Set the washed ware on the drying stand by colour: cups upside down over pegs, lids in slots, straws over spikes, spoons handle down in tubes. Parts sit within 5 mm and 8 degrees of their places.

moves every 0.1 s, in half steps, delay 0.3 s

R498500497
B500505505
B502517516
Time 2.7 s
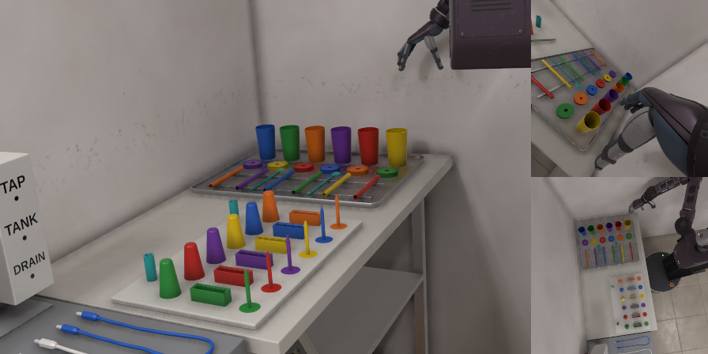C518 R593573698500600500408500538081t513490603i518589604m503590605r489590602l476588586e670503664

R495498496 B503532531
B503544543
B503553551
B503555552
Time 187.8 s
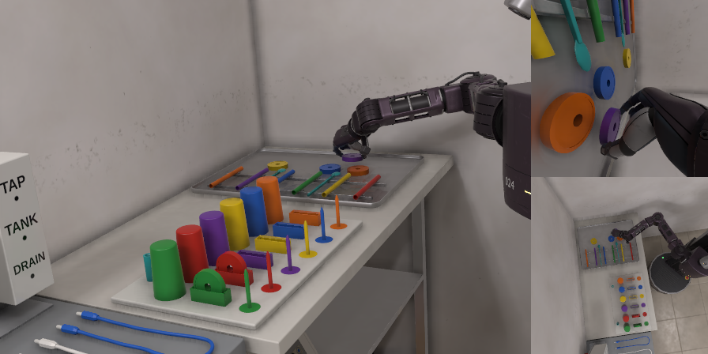C518 R549632711532573561411499546037t512505604i512570605m505538553r491536547l482535542e621587663

R499500498
hold
hold
hold
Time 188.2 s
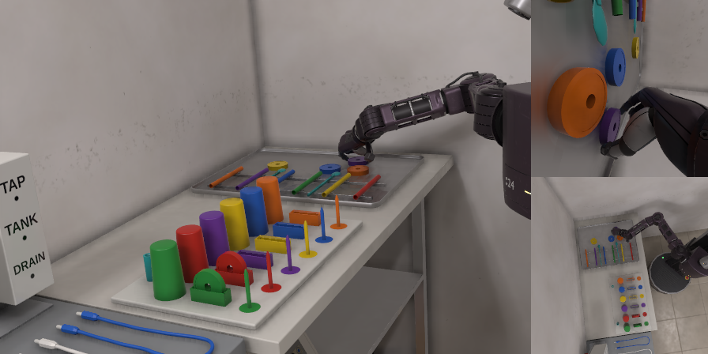C518 R551635713533571562412500547037t512505604i512570605m505538553r491536547l482535542e621587663

hold
R498498497
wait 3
Rt500506500i501494500
R500500497500498500500t499500500i500499500
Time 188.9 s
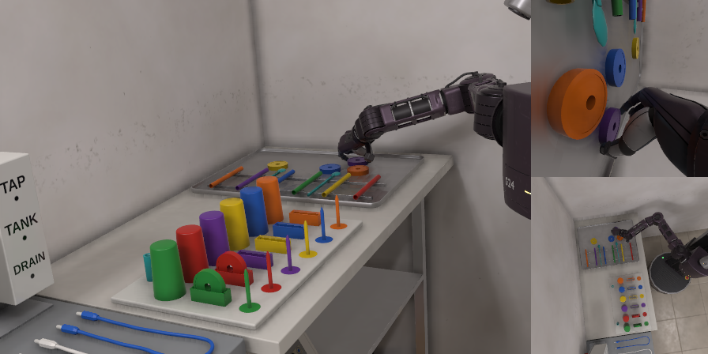C518 R550635712533571562412500547037t513505605i512570605m505538553r491536547l482535542e621587663

Rt500498500i500502500
R500496497t500496500i500504500
R498480497t500491500i500512500m500499502r500500501l500500501
R498466497502498499500i500511500m500499506r500497503l501497503
R501472494504488499500t500497500m500499506r500498505l500499503
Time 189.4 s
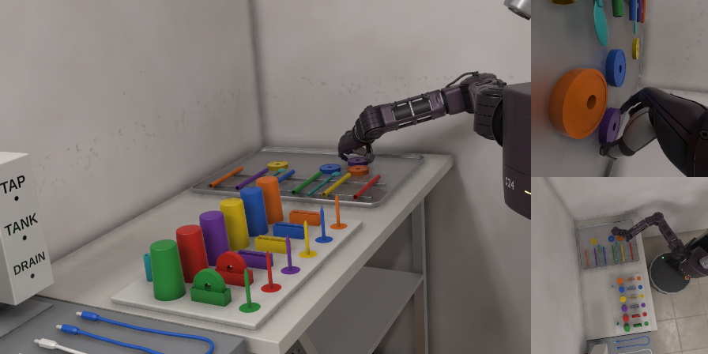C518 R550636712532571563411500546040t513502604i512571606m505538553r491536547l482535542e622587663

R504488495506478498500m500500505r500499503l500499505
R505498494506472498500m500500504r500500502l500499504
R504500495506472498500r500501503l500500502
R502500493506478498500m500500502l501500501e521504495
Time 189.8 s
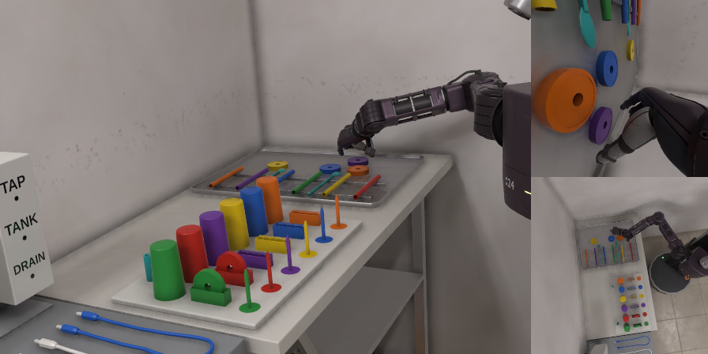C518 R550631712529570565409500541052t513495605i512583606m505536559r492534551l482534545e625586663

R501502494504484499500r500500503l501500501
hold
Rl500500501
Rl500500501
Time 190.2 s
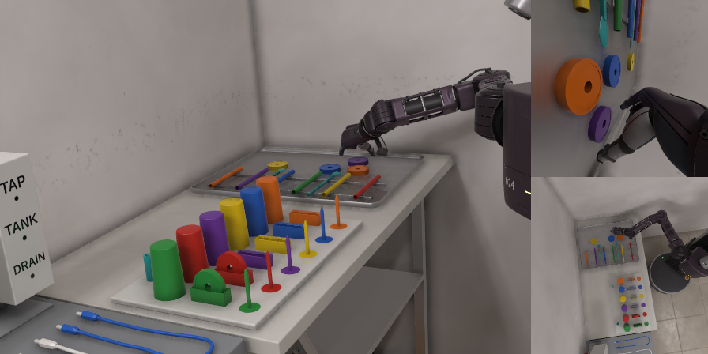C518 R551631711520567572404500527051t513496605i512583606m505536562r492535553l482533548e629586662

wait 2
R500510500t499504500i500496500
R500520500
R500524500t500504500i500497500
R499520498t500503500i500497500
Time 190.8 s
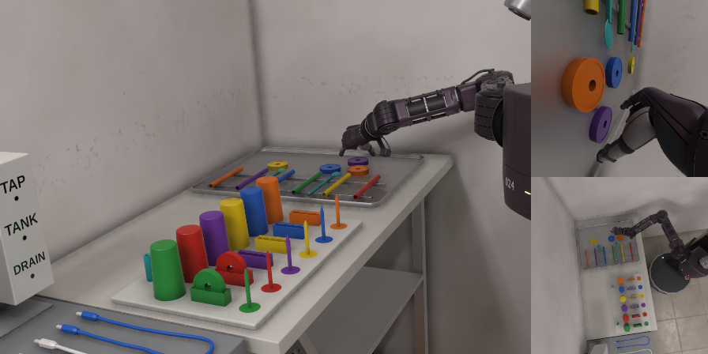C518 R551631711517566573403500523051t513496605i512583606m505537562r492534555l482533550e630586661

R499512498t500503500i500496500
R499506498t500503500
Rt500503500i500497500
Rt500503500i500497500
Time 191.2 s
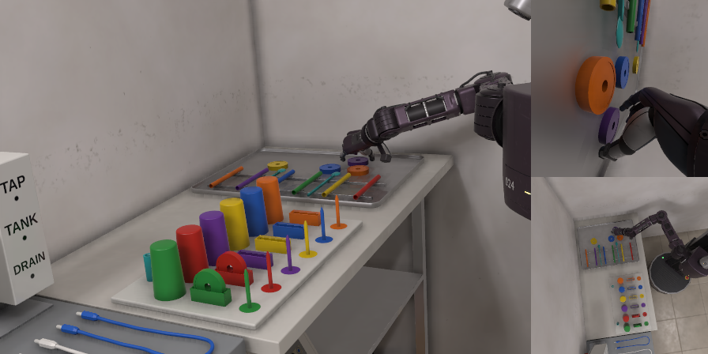C518 R551636712517566573403500523043t513501605i512577606m505537562r492534555l482533550e629587661

Rt500503500i500497500
Rt500498500i500497500
Rt500499500i500501500
Rt500504500i500496500m500500499l500500499
Rt501510500i501492500m500500497r500500498l500500498
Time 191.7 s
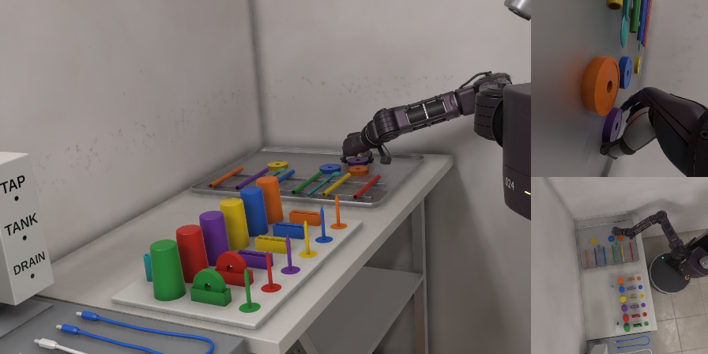C518 R551636712517566573403500523038t513505605i512573606m505537562r492534555l482533550e629588661

Rt501512500i501489500l501500498
Rm500500497r500500498l501500498
Rt500512499i501488499m500500497r500500498l501500498
Rr500500498
R496492491m500500497r500500498l500500498
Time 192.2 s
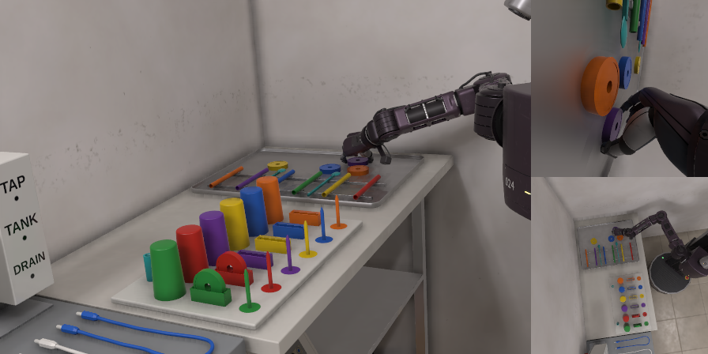C518 R551636712517566573403500523035t513506605i513572606m505537560r492534553l482533548e629588661

R487476482497498502500r500500498
R471464464492498509500
R453464443485496514500m500500498r500500498l500501498
R438466426481494519500e476508505
R429468418480494520500e472514506
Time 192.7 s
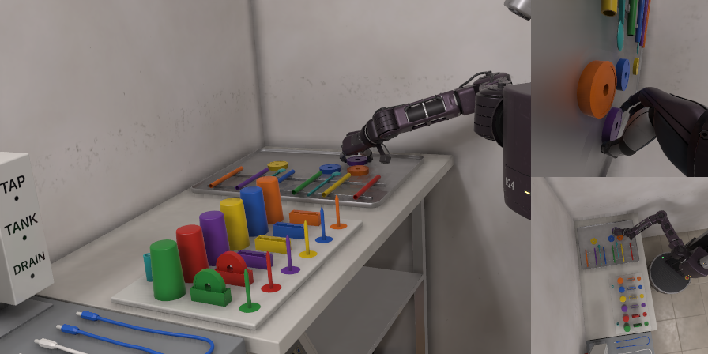C518 R550635710516567572403499523035t513506605i513571606m505537556r492534551l482533546e629587662

R427466415478494521500m500501499r500501498l500501499
R428466414478496521500
R431466414478496521500
R431464414477498519500
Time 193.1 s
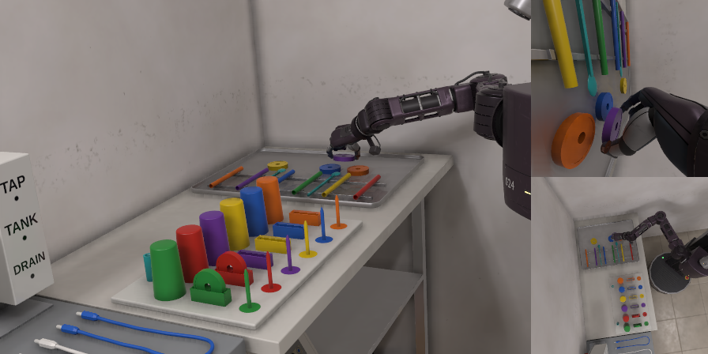C518 R539628697506576564403490520035t513506604i513571606m505537554r492534549l482534544e626588662

R433464413477498519500r499501499
R433464413476500518500
R434462412478500517500
R436462410478500517500
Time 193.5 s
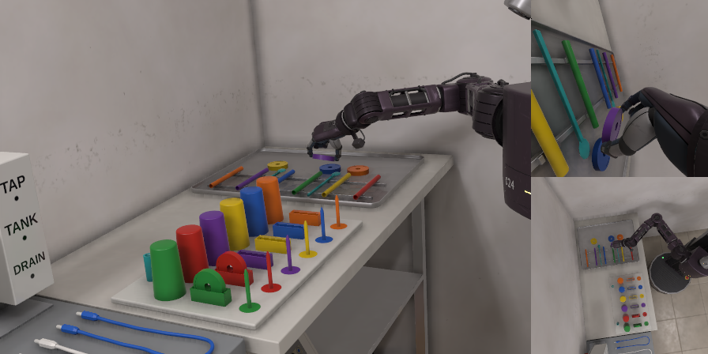C518 R524622680493585552404480520036t513506604i513571606m505538553r492535547l482535543e617588664

R438462409478502517500
R442462408476502515500
R445460406475502513500
R451460404475502513500
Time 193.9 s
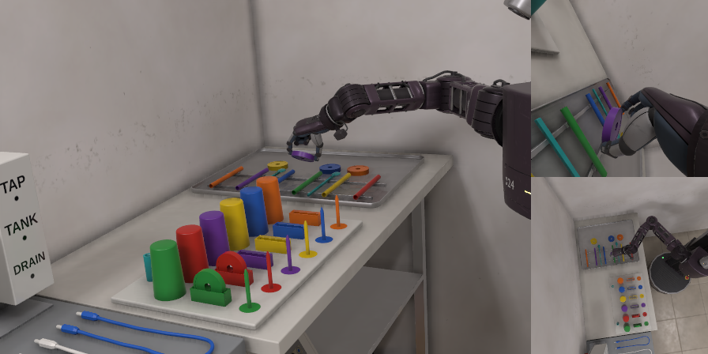C518 R511615662483591538407472524036t513506604i513571606m505538553r491535547l482535543e604586664

R456462401474502512500t501512499i500489499r500501500
R461462400476502511500
R467462398474502509500
R473460396473502507500
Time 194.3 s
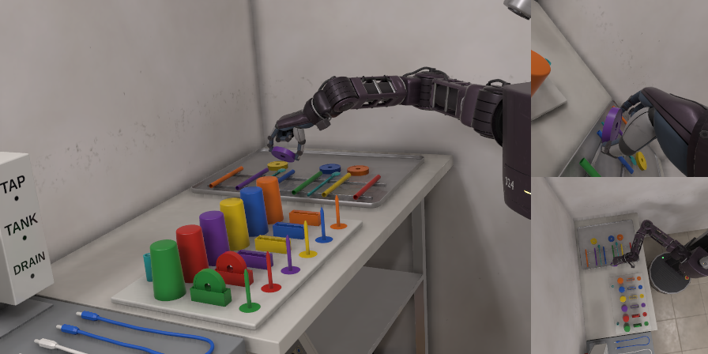C518 R499606641473594520411468532036t513506604i513571606m505538553r491536547l482535543e587581661

R476464393472502506500e439468468
R479468391472502506500
R481478390472502506500
R482492389470500503500e447462459
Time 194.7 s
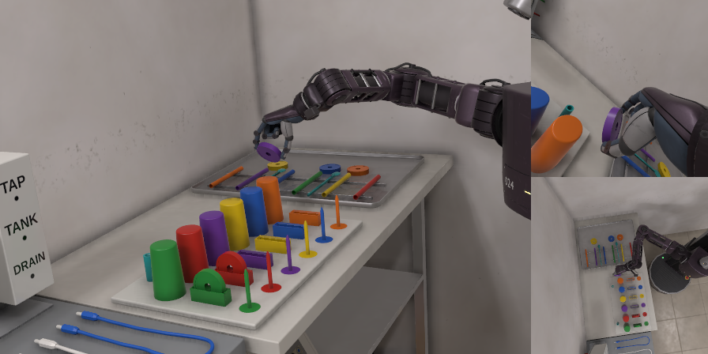C518 R492599620468595504413469539036t513506604i512571605m505538553r491536547l482535543e573576655

R482506389470500503500e452458459
R485518392467500502500e455464456
R486534394467498502500e456484458
R488546400467496499500e456508461
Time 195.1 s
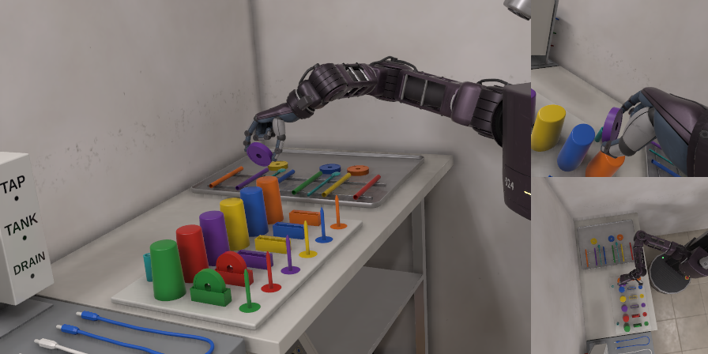C518 R488596598465593485414475545036t513506604i512571605m505538553r491536547l482535543e562568647

R490558403467496499500e455520459
R491566407467496499500
R492568412469496498500
R492564419472496499500
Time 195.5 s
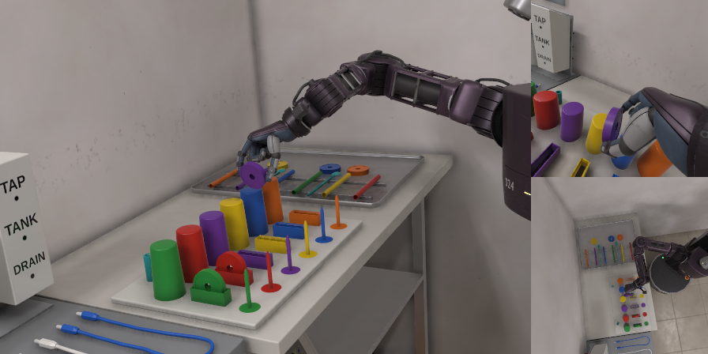C518 R485601579465588467414484549036t513506604i512571605m505538553r491536547l482535543e555567641

R494554432477496499500
R496540448483498500500
R501524467490498500500
hold
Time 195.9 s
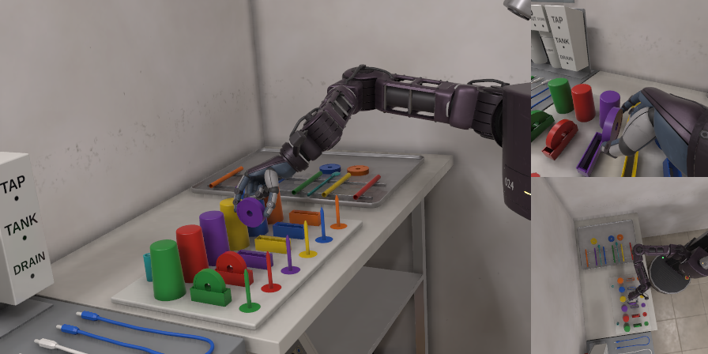C518 R483616559468578447413497549036t513506604i512571605m505538553r491536547l482535543e545575631

R502500496497500500500
hold
hold
hold
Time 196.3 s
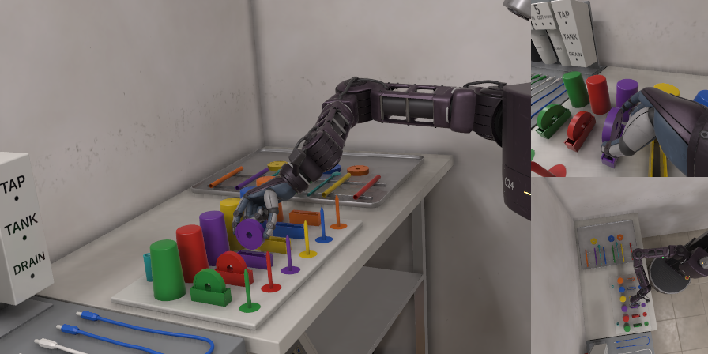C518 R483620553468575442412500548036t513506604i512571605m505538553r491536547l482535543e544578629

Rt500511500
hold
R503498500
hold
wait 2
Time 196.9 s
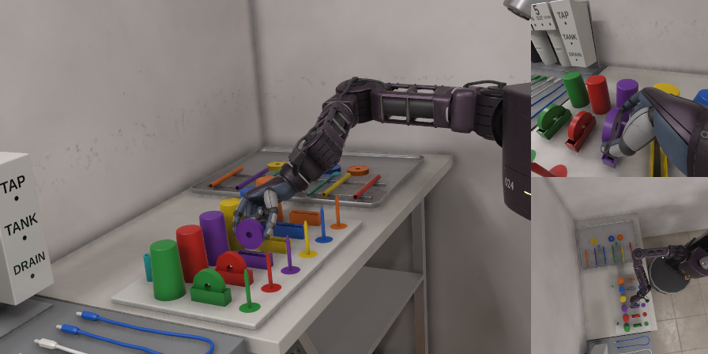C518 R483620553468575441412501548036t513506604i512571605m505538553r491536547l482535543e544578629

R503506498501502502500
R506514498500504503500
R505522496
R503524498
R502524499
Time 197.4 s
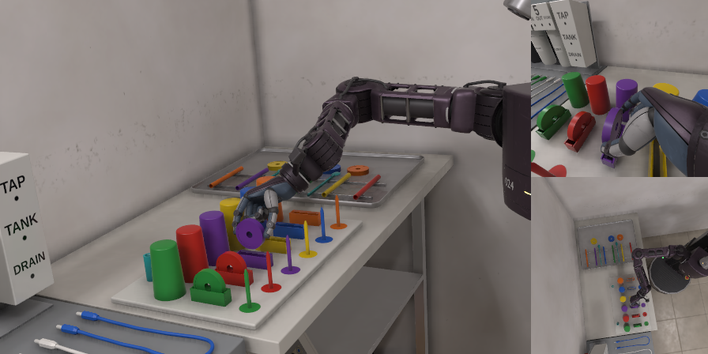C518 R483620554468575442412500548036t513506605i512571605m505538553r491536547l482535543e544578629

R503522500
R502520499
R502518499
Rt499512500i502489500
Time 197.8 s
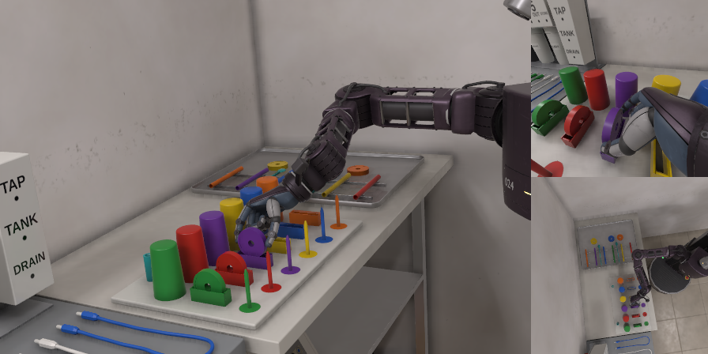C518 R483625553467574442413500549036t513506605i512571605m505538553r491536547l482535543e544581629

R502504499
hold
hold
hold
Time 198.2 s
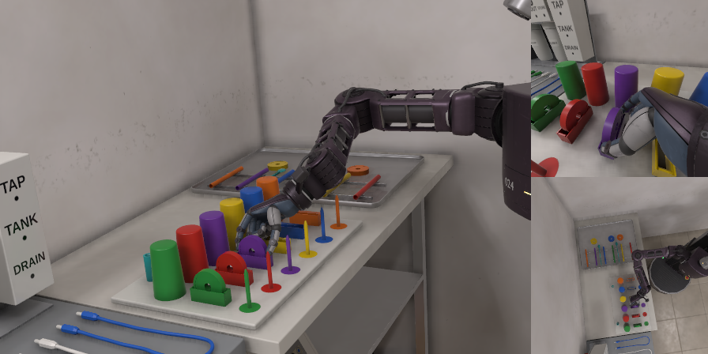C518 R483629553467574442413500550036t512506605i513571605m505538553r491536547l482535543e543583628

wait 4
Rt500506500i500494500
R502500499501498502500t500501500i500499500
Rt500498500i500502500
R502496499t499496500i500504500
R505478504t499491500i500508500m500499502r500500501l500500501
R508454507500502500500t500490500i500508500m500500505r500500503l500499503
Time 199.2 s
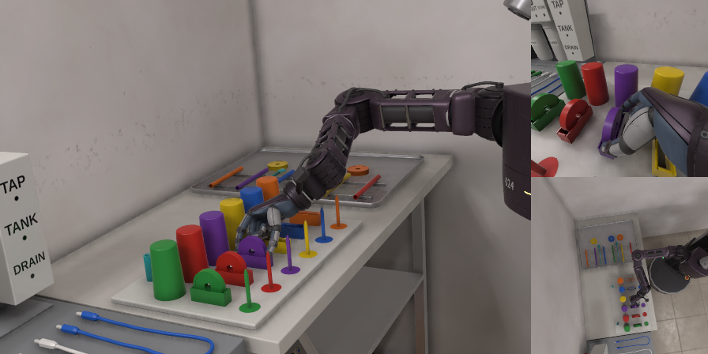C518 R483629553467574442413499549037t513506605i513573606m505538553r491536547l482535543e544584629

R509424508502502499500t500495500m500500505r500499504l500499502
R506406508506500498500i499501500m500500505r501497504l501499504e510446510
R504394519512498496500m500499504r500498505l500500503e516436515
R504398539516496495500m500499504e524438519
